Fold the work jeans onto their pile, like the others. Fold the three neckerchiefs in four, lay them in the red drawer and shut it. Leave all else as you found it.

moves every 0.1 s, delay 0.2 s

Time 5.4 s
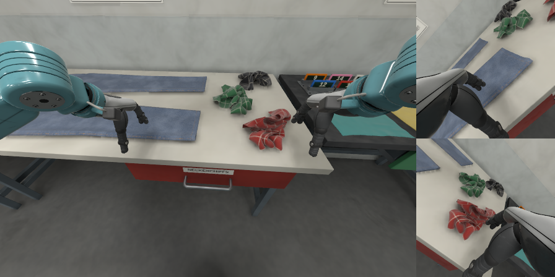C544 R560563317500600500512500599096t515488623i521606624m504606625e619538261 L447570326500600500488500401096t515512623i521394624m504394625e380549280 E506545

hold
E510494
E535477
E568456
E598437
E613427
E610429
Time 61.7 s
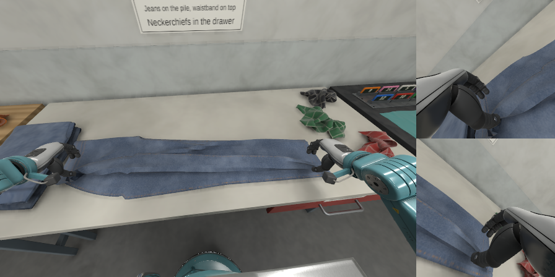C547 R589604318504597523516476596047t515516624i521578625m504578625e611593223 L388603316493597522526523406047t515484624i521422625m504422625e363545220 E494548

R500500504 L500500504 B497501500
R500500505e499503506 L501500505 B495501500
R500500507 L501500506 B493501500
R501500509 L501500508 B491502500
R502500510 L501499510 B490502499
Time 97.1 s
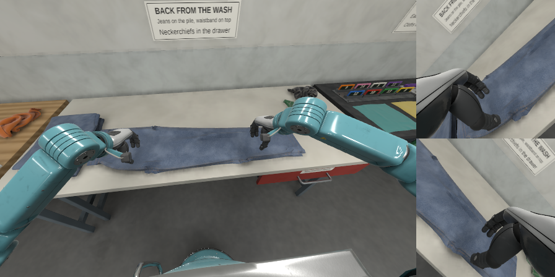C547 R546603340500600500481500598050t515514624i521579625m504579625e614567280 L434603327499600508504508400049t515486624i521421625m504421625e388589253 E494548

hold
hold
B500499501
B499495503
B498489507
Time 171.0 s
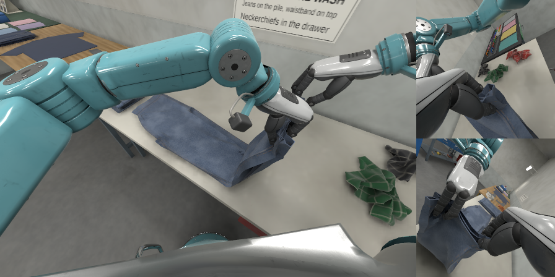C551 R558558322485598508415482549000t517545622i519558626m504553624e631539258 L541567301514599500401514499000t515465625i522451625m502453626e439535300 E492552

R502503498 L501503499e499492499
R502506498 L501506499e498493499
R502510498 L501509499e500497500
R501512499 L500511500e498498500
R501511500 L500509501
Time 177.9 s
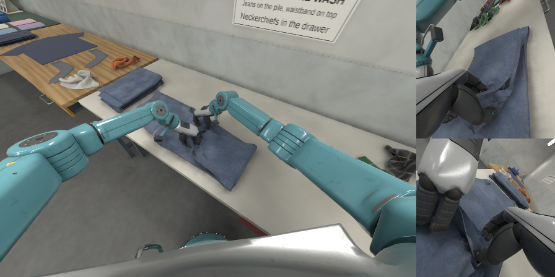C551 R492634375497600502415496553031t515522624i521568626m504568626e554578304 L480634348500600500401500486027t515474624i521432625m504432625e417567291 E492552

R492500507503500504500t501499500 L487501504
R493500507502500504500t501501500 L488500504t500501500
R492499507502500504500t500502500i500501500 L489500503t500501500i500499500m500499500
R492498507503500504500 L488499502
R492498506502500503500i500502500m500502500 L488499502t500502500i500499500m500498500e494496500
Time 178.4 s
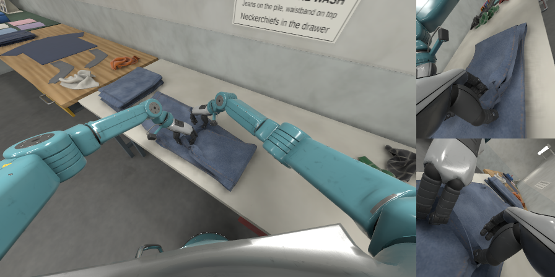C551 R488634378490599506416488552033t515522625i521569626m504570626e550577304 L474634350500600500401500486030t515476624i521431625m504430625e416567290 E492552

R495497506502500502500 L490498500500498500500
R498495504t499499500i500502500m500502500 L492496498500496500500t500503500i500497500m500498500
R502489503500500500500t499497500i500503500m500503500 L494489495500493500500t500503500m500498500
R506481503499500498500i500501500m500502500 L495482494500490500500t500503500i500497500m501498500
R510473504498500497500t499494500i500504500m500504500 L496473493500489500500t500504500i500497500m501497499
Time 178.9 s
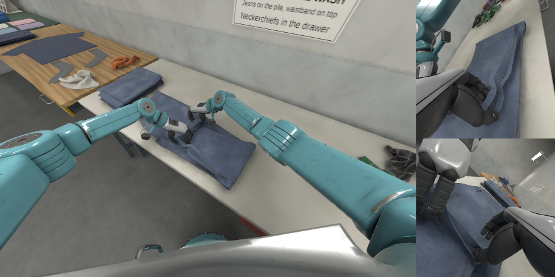C552 R485631381486599509416483552034t516522625i521572626m504572626e546575305 L469632350500600500402500482036t515478624i521428625m504426626e412565289 E492552

R513467504497500496500t499497500i500501500m500501500 L497465493500489500500m500498500
R514463503498500497500t499494499i500505499m500504499 L498461493500490500500t500504500i500496500m500497500
R515463502498500497500t500499500i500501500m500502500 L499461493500491500500e482473496
R514469501t500497500i500504500m500504500 L499467494500492500500t500503500i500497500m500497500
R511475501499500498500t501499500 L499474495500494500500
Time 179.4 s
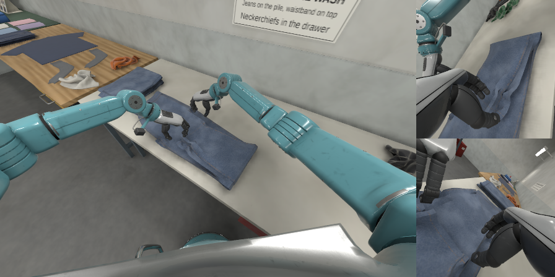C551 R491616383491599506415489552046t514516624i521576625m504576625e552570308 L467616346500600501407500464045t515483624i522423625m504423625e399557286 E492552

R507487500499500499500 L500486497m500499500
R502495500
L500500500499500500500
hold
hold
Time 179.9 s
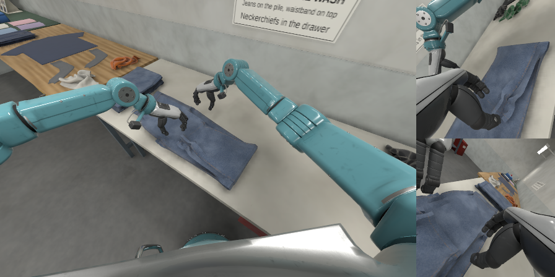C551 R495607383493600505415492552050t515514624i521579625m504579626e557567309 L467607345499600501410500457049t515485624i522421625m504420625e395549285 E492552

R504499499500502500500t500499500i500501500m500501500 L501499497500496500500t500501500i500499500m500499500
R508498498499505500500t500498500i500502500m500502500e512501499 L501498495500491500500t500502500i500498500m500498500
R512498497499508499500 L501497492500486500500
R513497496499509499500t500498500i500502500m500502500 L502497490500484500500t500503500i500498500m500498500
R514498496499510499500 L502497488500483500500
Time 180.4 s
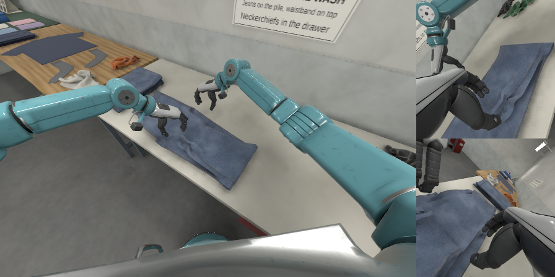C551 R498606382494600504419492558053t515513624i521581625m504581626e561568309 L467607343499600500415500447052t515486624i522420625m504419625e393547284 E492552

R515497496499510499500t500498500i500502500m500502500 L502496488500482499500t500502500i500498500m500498500
R515496496499510499500t500498500i500502500 L503496488500482499500t500502500
R515497496499510499500t500498500i500502500m500502500 L503497489500482500500t500502500i499497500m500498500
R514497496499510499500t500498500i500502500m500502500 L503497489500483500500
R515497496498510499500t500498500i500502500m500502500 L502497489500483500500t500502500i500498500m500498500e501499501
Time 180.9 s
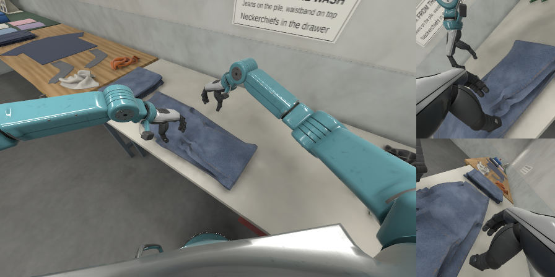C551 R506605380496600504431494572058t515511624i521583625m504583626e569571307 L468605337500600500436500423058t515490624i521417625m504417625e390546282 E492552

R514496496498510499500t500498500i500502500m500502500 L502497489499482500500i500498500
R515496496499510499500t500498500i500502500m500502500 L503496489499482500500t501502500m500498500
R515496496499510499500t500498500i500502500m500502500 L503496489500482500500t501502500i500498500m500498500
R515497496499511499500t500498500i500502500m500502500 L502497488500482500500t500503500i500498500m500498500
R514497496499510499500t500498500i500502500m500502500 L502497488500483500500m500498500
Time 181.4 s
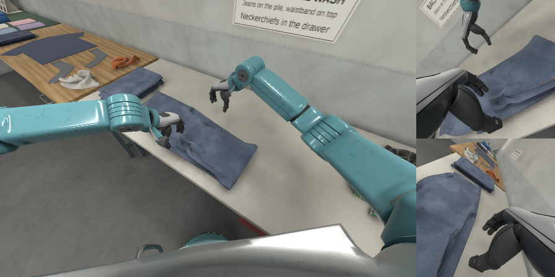C551 R514603378498600502445497584063t515508624i521586625m504586626e576572305 L469603331500600500464500407063t515492624i521414625m504414625e391547283 E492552

R514497496499510499500t500497500i500502500m500502500 L502497489500483500500t500502500i500498500m500498500
R513497496499509499500 L502497490500484500500t500502500
R512497497499508500500i500501500m500502500 L502497491500486500500i500498500m500498500
R509498498499507500500i500501500 L502498492500489500500e510497507
R507498498499505499500 L501498494500491500500e507498505
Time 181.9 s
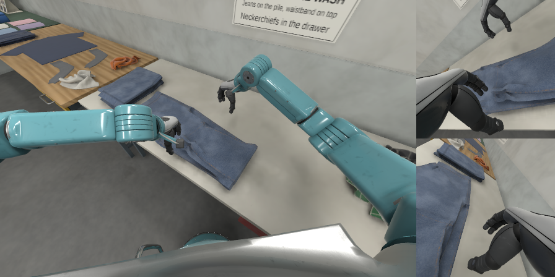C551 R520601376500600501459499591068t515505624i521588625m504588626e579572303 L470601326500600500490500400068t515495624i521412625m504412625e395548285 E492552

R504499499500503499500
hold
hold
hold
B501501500
B506505500
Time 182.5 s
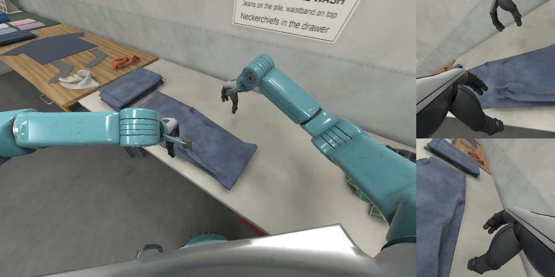C551 R523601375500600500465500594070t515505624i521589625m504589626e581573303 L470601324500600500501500400069t515495624i521411625m504411625e397548287 E492552

R500500500 B512512500
B519518500
B524524500
B530529500
B535533500
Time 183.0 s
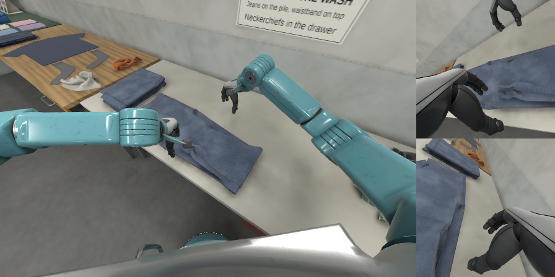C551 R523601375500600500465500594070t515505624i521589625m504589626e581573303 L470601324500600500500500400069t515495624i521411625m504411625e397548287 E492552

B539537500
B543541500
B546544500
B548546500
B549547500
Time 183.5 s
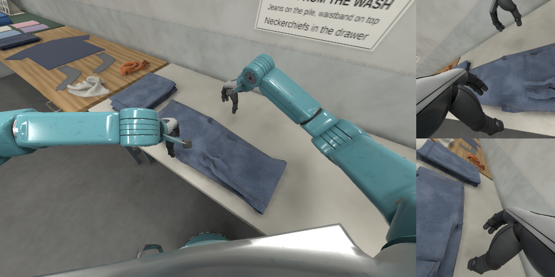C551 R523601375500600500465500594070t515505624i521589625m504589626e581573303 L470601324500600500500500400069t515495624i521411625m504411625e397548287 E492552

B550548499
L500500500500499500500 B550548499
B549547500
B547545500
B544543500
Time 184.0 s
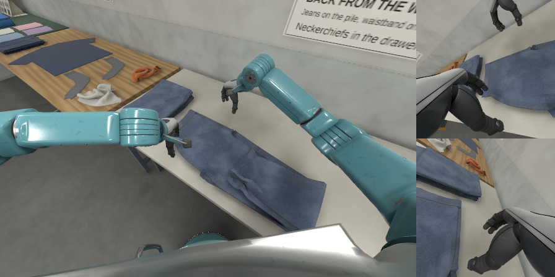C552 R523601375500600500465500594070t515505624i521589625m504589626e584573300 L470601324500600500501500400069t515495624i521411625m504411625e400548284 E492552

B541540500
B538536500
B533531500
B528527500
B522522500
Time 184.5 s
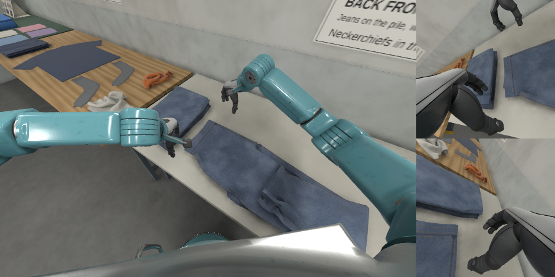C552 R523601375500600500465500594070t515505624i521589625m504589626e583573301 L470601324501600500501500400069t515495624i521411625m504411625e400548285 E492552

B516516500
B510509500
hold
hold
hold
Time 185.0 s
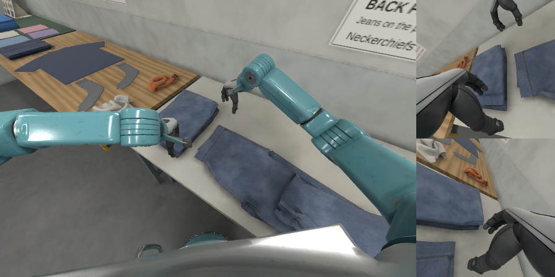C552 R523601375500600500465500594070t515505624i521589625m504589626e581573302 L470601324501600500501500400069t515495624i521411625m504411625e398548287 E492552

hold
hold
hold
hold
R500503499500501500500t500501500 L508503503500497500500t500499500i500502500
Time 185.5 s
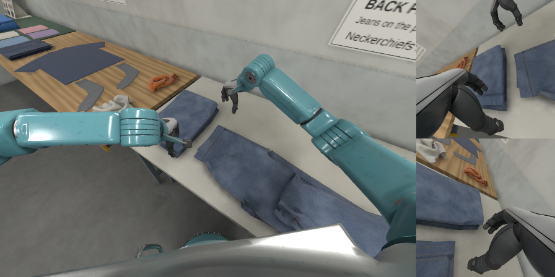C552 R523601375500600500465500594070t515505624i521589625m504589626e581573303 L470601324500600500501500400069t515495624i521411625m504411625e398548287 E492552

R499507499499503500500t500503500i500498500m500497500 L517507508499493500500t500498500i500503500m500503500
R499512499499504500500t500504500m500499500 L524511512499489500500t500496500i500503500m500501500
R500515499499505499500t501512500i499493500m500496499 L527514514499487500500t500489500i500507500m500504500
R499517498499505499500t500502500i500497500m500497500 L527517514499486500500t500497500i500502500
R498518498499505500500t500507500i500495500m500496500 L525518514499486500500t500493500i500506500m500504500
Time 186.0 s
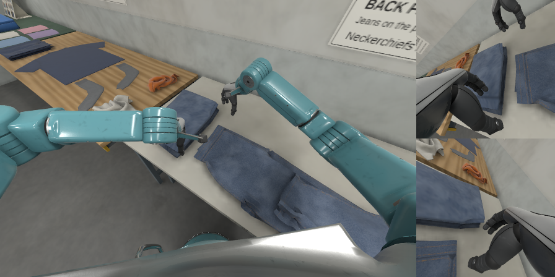C552 R522604374500600499469501595065t515508624i521587625m504588625e580574302 L478604327500600499513499401064t515492624i521414625m504412625e406551291 E492552

R498520498498505500500t500498500i500499500m500498500 L521520514499486500500t500501500i500501500m500502500e535510508
R499521498498506500500t500504500i500497500 L518521514499487499500t500497500i500503500
R498522498499506500500t500498500i500500499m500499500 L515522514499487499500t500502500i500499500m500502500
R498524498499505499500t500498500i500501500 L512524514499488499500t500502500
R498526499499505499500i500501500m500499500 L510527514499488499500
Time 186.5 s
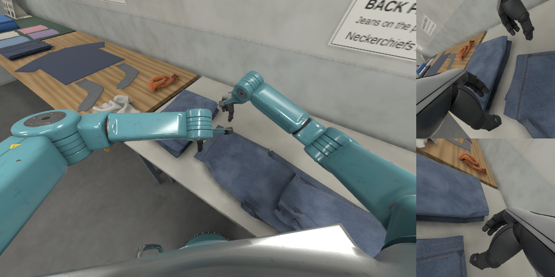C551 R522614373501600496479504598054t515514624i521582625m504584625e578578301 L489614335501600496537496407054t515486625i521419625m504416625e425557296 E492552

R498527499499505500500 L509529513500488499500
R498527498499505500500 L507528511500489499500
R497525498499504500500 L505526509500490500500e521519492
R498522499499503500500 L503522507500492500500e518517492
R498516500499503500500 L502518505500494500500
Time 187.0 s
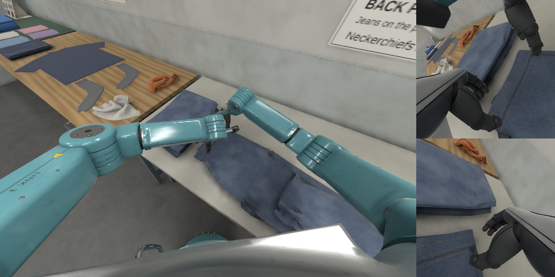C551 R520629372501600494488506599056t515511624i521583625m504583625e573584298 L494630342504600495557494418056t515489625i521418625m504418625e441568294 E492552

R499509499 L501509503500497499500
hold
L500500500
hold
hold
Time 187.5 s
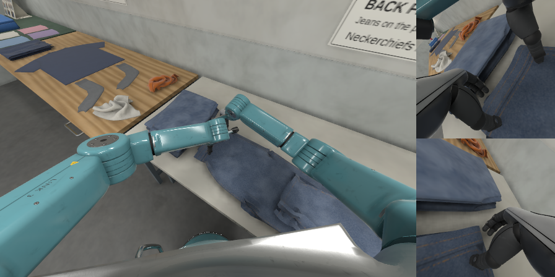C551 R520634372501600493491507599056t515511624i521583625m504583625e572585297 L495635343505600495562493422056t515489625i521418625m504418625e444571292 E492552

R502502502 L500502501
R502503504 L500505501
R503503504 L500506501
R502502504 L500506501
hold
hold
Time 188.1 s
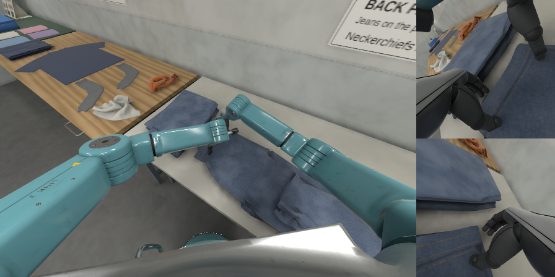C551 R521635373501600493491507599056t515511624i521583625m504583625e571585297 L495637343505600495562493422056t515489625i521418625m504418625e445571292 E492552

hold
R500502499
R500504499
R500505500
R499505500
hold
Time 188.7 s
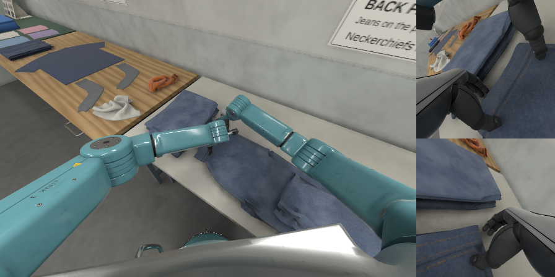C551 R521636374501600493491507599056t515511624i521583625m504583625e571585297 L495637343505600495562493422056t515489625i521418625m504418625e445572292 E492552

hold
hold
R500501500 L500501500
R500503500 L500503500
R500504499 L500504500
R500504499 L500504500
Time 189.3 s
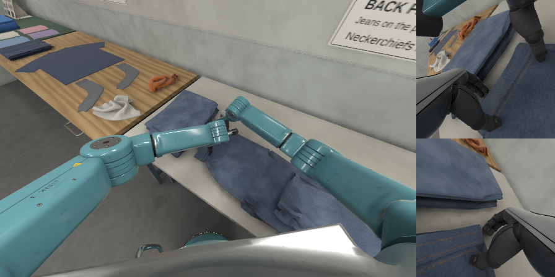C551 R521637374501600493491507599056t515511624i521583625m504583625e570586297 L495637343505600495562493422056t515489625i521418625m504418625e445572292 E492552

R500504500 L500504499
R500504500 L501504499
R500505500 L501504499
hold
hold
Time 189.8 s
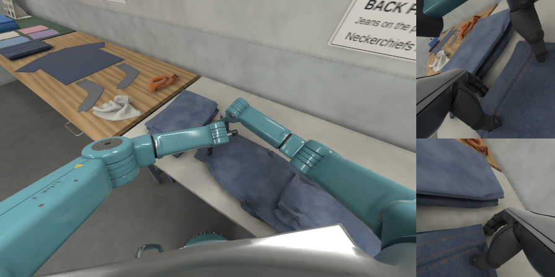C551 R521639374501600493491507599056t515511624i521582625m504583625e570586297 L495639344505600495562493422056t515489625i521418625m504418625e446573291 E492552

L500504500
R501505499m501500501 Lt500501500i500499501
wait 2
Rt500502500i500499500m500499500 L500504499t500496500i500502500m500501500
R500505498t500510500i500494500m500497500 Lt501487499i500508499m500504500
Rt501519498i500488499m500494499 L501504499t501478497i500514498m500507499
Rt502525496i500484498m500491499 Lt502477496i500516498m500508499
Rt502522496i500487498m500492499 Lt501479496i500514498m500509499
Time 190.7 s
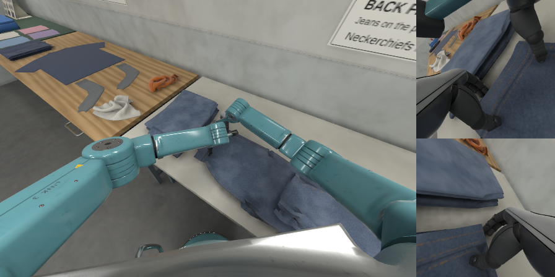C551 R521639374500600494491506599055t515512624i521581625m504582625e570586297 L495639344504600496562494422052t515486624i521419626m504419625e446573291 E492552

R501504501t500495501i500506501m500501501 L499503500t500490498i500507499
Rt499493502i500508502m500501501 Lt499497500
R502504500t499491502i500508502 L499503499t498505501i500498500m500500501
R501504498t499493501i500502500 Lt498512502i500493501m500497501
Rt499494500 Lt498514502i500492501m500496501
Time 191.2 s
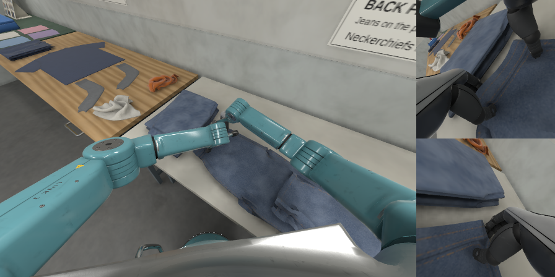C551 R521639374500600493491507599037t516523624i521573625m504575625e570586297 L496639343505600495562493422020t517467622i521434624m504429624e446573291 E492552

Rt499494500 Lt498513502i500493501
R501505499 Lt498511502m500497501
Ri500499500 L500504499t498510501i501496501
Lm500497501
Rt500500501i500500501 L500504499t499500500i500499500m500499500
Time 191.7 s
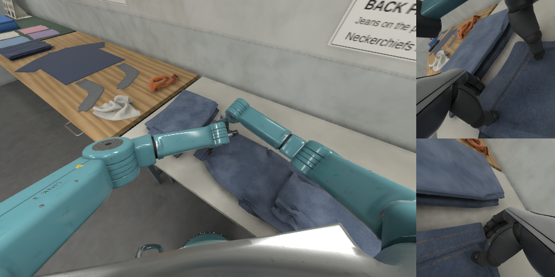C551 R521639373500600493491507599043t515517624i521575625m504575625e570586297 L496639343505600495562493422039t516480624i521426625m504426625e446573291 E492552

R501505498t501509499i500496499m500497499 L501504499t500489499i500504500m500503500
Rt501519496i500489498m500494498 Lt501480496i499510498m500506498
Rt502530492i499482496m500490498 Lt502472492i499517496m500509497
Rt502523494i499487497 Lt502480494i500513497m500507498
Rt500510498i500496499m500496500 Lt500494499i500505499m500504500
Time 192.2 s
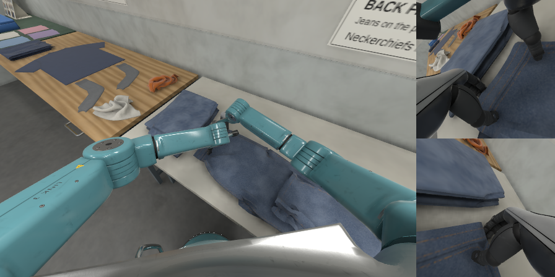C551 R521639373500600493491507599034t515522624i521571624m504572624e571586297 L496639343505600495562493422031t515474623i521428625m504428625e446573291 E492552

Rt500501501i501502501m500499501 Lt498502502i500501501
Rt499498501i501503502 L499503499t498505503i500500501m500500501
R502505501t499497502i500503502m500500501 L499504499t498506503i500500501
hold
Rt499497501 Lt498506502i500499500
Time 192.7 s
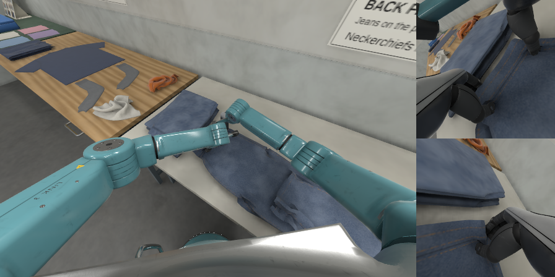C551 R521639373500600493491507599015t517534622i521563624m504565624e571586297 L496639343505600495562493422012t518462621i521435624m504434624e446573291 E492552

R501505499t499495501i500502500m500502500 L500505498t498509502i500498500m500499500
Rt498492501i500504500m500504500 Lt497512503i500497501m500498501
Rt498492502m500504501 L501504498t497512503i500497501m500497501
Rt498492502 Lt497512502
Rt498492502 Lt497512501i501498500
Rt498492501i500501500 L500504498t497512501i501498500
